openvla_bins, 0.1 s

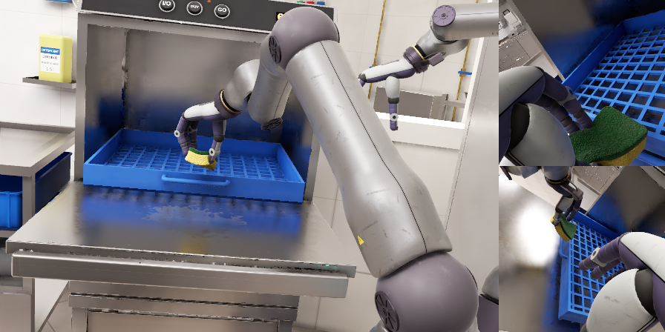R 270 -112 1128, -23 93 28, -94 -29 19, 106, tips 16 -12 136, 28 115 137, 5 116 138, -18 116 134. L -116 -37 1156, -19 86 47, 80 42 -44, 40, tips 17 -18 138, 25 -76 138, 5 -73 139, -13 -68 134. Camera 405, 11 -96 -24

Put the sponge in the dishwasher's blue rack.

128 128 128 128 128 128 255 128 128 128 128 128 128 128 128 128 128 128 128 134 124 145 128 128 130 62 128 128 128 128 128 128 128 128 128 128 128 128
